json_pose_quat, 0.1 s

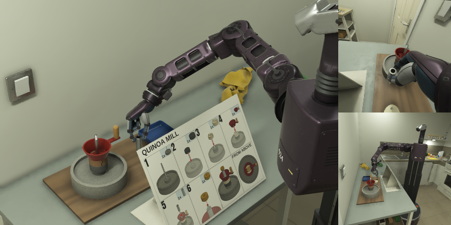R 407 -428 173, 0 45 -89, 100 1 0, 6, tips 13 27 104, 12 55 105, 6 38 53, -8 36 47, -18 35 43. Base. Camera 577 884 1175, -16 -81 -57, -98 19 1
{"arm": {"position": [0.407, -0.428, 0.173], "rotation": [0.163, -0.685, -0.691, -0.162], "gripper": 0.006, "thumb": [0.013, 0.027, 0.104], "index": [0.012, 0.055, 0.105], "middle": [0.006, 0.038, 0.053], "ring": [-0.008, 0.036, 0.047], "little": [-0.018, 0.035, 0.043]}, "base": [0.000, 0.000, 0.000]}

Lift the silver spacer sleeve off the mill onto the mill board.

{"arm": {"position": [0.388, -0.426, 0.121], "rotation": [0.176, -0.622, -0.748, -0.148], "gripper": 0.000, "thumb": [0.014, 0.036, 0.102], "index": [0.014, 0.047, 0.103], "middle": [0.006, 0.037, 0.054]}}
